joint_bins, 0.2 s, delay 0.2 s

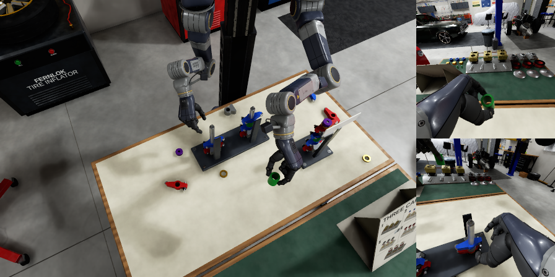R joints 23 -5 8 132 29 -90 9, 384 -242 200, 17 44 -88, 94 -35 0, 33, tips 15 14 124, 15 80 126, 6 43 74, -10 40 66, -21 39 60. L joints -2 72 -55 61 18 -80 96, 692 -38 315, 32 -40 -86, -79 -61 -1, 16, tips 15 -25 124, 15 -66 125, 7 -45 63, -10 -42 56, -22 -42 51. Torso joints 637. Base. Camera 962 -271 1094, -49 5 -87, 13 99 -2

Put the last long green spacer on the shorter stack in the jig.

128 128 128 128 128 129 128 87 128 128 128 128 128 128 128 128 128 128 128 128 128 128 128 107 128 126 119 120 112 149 1 128 128 128 128 128 128 128 128 128 128 128 128 128 128 128 129 128 128 128
